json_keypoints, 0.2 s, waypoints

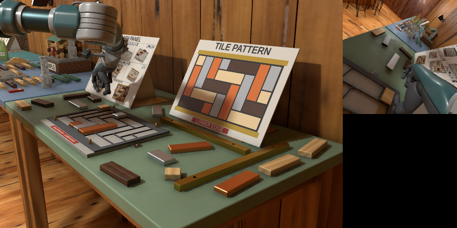R 464 -239 920, 1 2 -100, 43 90 2, 31, tips 16 15 109, 16 79 110, 6 44 74, -10 40 66, -21 38 59. Base. Camera -559 -1092 1232, 84 46 -29, 47 -88 -2
{"arm": {"points": [462.7, -240.9, 1039.9, 452.7, -261.7, 919.5, 474.6, -216.0, 920.4], "thumb": [16.2, 15.5, 108.5], "index": [15.8, 78.5, 109.8], "middle": [6.4, 43.8, 73.9], "ring": [-9.8, 40.2, 65.6], "little": [-21.4, 38.4, 59.0]}, "base": [0.0, 0.0, 0.000]}

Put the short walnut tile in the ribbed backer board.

{"arm": {"points": [493.0, -204.8, 1055.2, 478.2, -233.1, 934.6, 509.4, -172.3, 935.9], "thumb": [15.2, 1.5, 123.5], "index": [14.8, 91.5, 124.8], "middle": [6.4, 43.6, 73.2], "ring": [-9.9, 40.1, 66.1], "little": [-21.2, 38.5, 58.7]}, "base": [0.0, 0.0, 0.001]}
